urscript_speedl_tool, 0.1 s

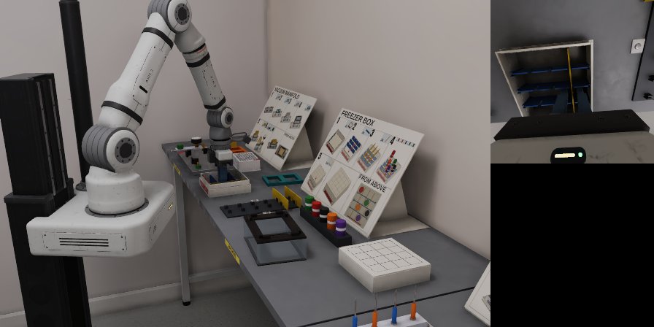R -90 528 1565, -1 100 -1, 30 0 -95, 17. Base. Camera 1410, -1 28 96, 100 3 0

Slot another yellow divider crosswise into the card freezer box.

speedl(in_tool([-0.003, -0.002, -0.137, 0.00, 0.00, 0.00]), a=5)
rq_move(215)
set_base([0.000, 0.000, 0.00])
